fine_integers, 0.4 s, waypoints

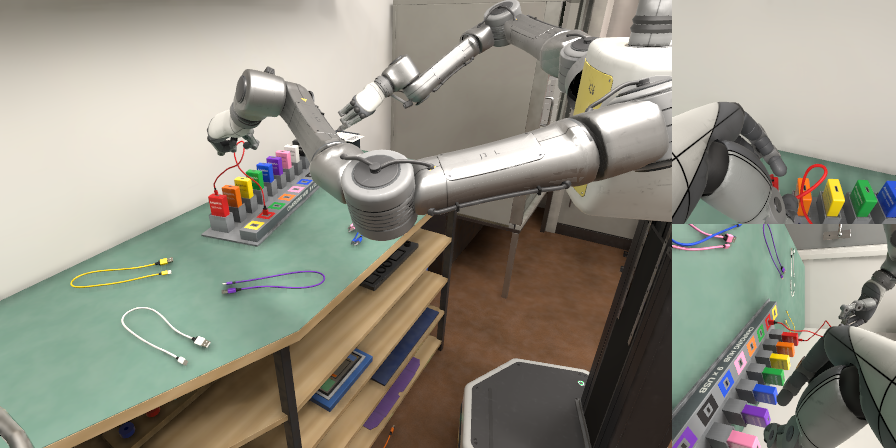R 694 -307 1009, 76 -9 -64, 12 99 0, 10, tips 15 32 134, 16 69 136, 7 47 81, -11 44 71. L 847 50 1056, 10 -61 -79, -99 -17 1, 10, tips 17 -32 122, 18 -69 123, 7 -47 80, -11 -43 71. Base. Camera 341 917 1373, 27 -84 -48, -96 -28 -4
69410,-30673,100913,1346,22685,-616,1018,1546,3159,13388,1635,6890,13551,682,4704,8051,-1079,4361,7125,84699,4999,105639,20045,-16917,6890,986,1665,-3202,12193,1824,-6934,12334,678,-4682,8013,-1081,-4346,7103,0,0,0

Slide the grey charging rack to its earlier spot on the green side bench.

69428,-30668,100891,1337,22684,-634,1054,1582,3080,13437,1624,6908,13556,704,4714,8033,-1082,4318,7062,85001,3241,103351,20046,-16918,6882,998,1645,-3181,12198,1812,-6950,12338,673,-4687,8073,-1081,-4341,7078,-1,-15,-4
